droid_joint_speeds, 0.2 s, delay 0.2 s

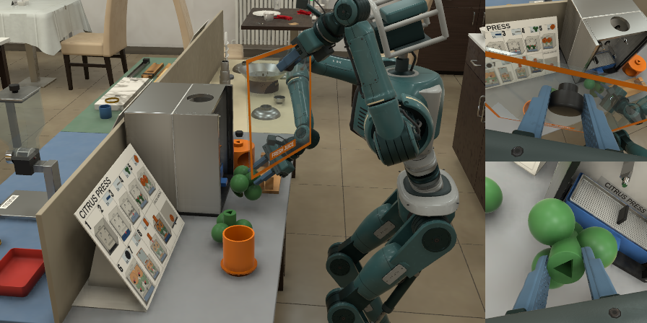R joints 109 -11 -121 103 -125 75 82, 453 92 883, 75 1 -66, 47 -71 53, 36. L joints 150 76 -82 92 -64 105 4, 343 388 1324, 66 -36 -67, -48 -88 -1, 35. Torso joints 332. Base. Camera 265 1733 1685, 13 -90 -41, -99 -13 -1

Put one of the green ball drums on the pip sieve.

[-0.09, -0.28, -0.48, 0.07, -0.71, 0.74, 0.57, 1.00, 0.00, 0.00, 0.00, 0.00, 0.00, 0.00, 0.00, 1.00, 0.001, 0.000, 0.000, 0.00]
